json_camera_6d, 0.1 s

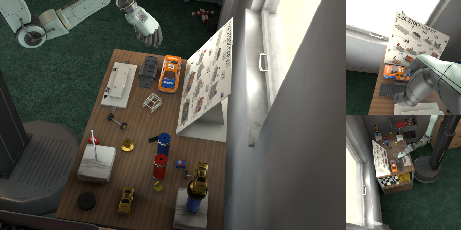R -102 -308 1441, -5 48 88, 85 48 -21, 40, tips 19 16 148, 20 97 150, 8 53 90, -13 48 79. Camera 1850, 9 -63 -77
{"arm": {"position": [-0.102, -0.308, 1.441], "rotation": [0.525, -0.733, 0.433, 0.850, 0.483, -0.213], "gripper": 0.040, "thumb": [0.019, 0.016, 0.148], "index": [0.020, 0.097, 0.150], "middle": [0.008, 0.053, 0.090], "ring": [-0.013, 0.048, 0.079]}}

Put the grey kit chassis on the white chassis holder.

{"arm": {"position": [-0.100, -0.300, 1.455], "rotation": [0.395, -0.746, 0.536, 0.916, 0.365, -0.166], "gripper": 0.040, "thumb": [0.019, 0.015, 0.148], "index": [0.020, 0.097, 0.150], "middle": [0.008, 0.053, 0.090], "ring": [-0.013, 0.048, 0.080]}}
